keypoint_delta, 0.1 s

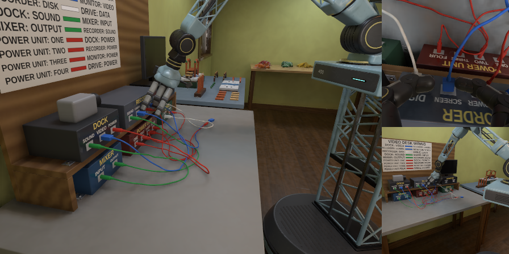R -138 273 983, -38 92 7, -13 3 -99, 30, tips 0 -29 157, 30 123 158, 0 25 161, -30 107 170. Camera 421, 1 35 94, 100 -2 0

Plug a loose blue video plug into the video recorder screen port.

R511508494491498487491493496t500499500i500501499m500497499r500534468
